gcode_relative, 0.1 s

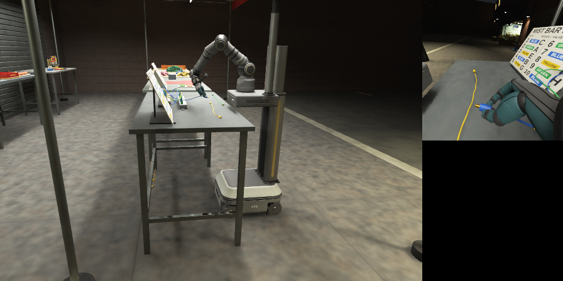R 361 32 911, -55 29 -78, 48 88 -2, 3, tips 13 28 104, 14 50 106, 6 38 53. Base. Camera 621 1943 1203, -15 -94 -31, -99 15 2

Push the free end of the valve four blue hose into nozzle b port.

G91 G1 X9.5 Y-4.4 Z9.2 A-3.1 B-4.3 C-0.6 S0.0
M100 (thumb) 0.0 2.0 -1.0
M100 (index) 0.4 -1.5 -1.0
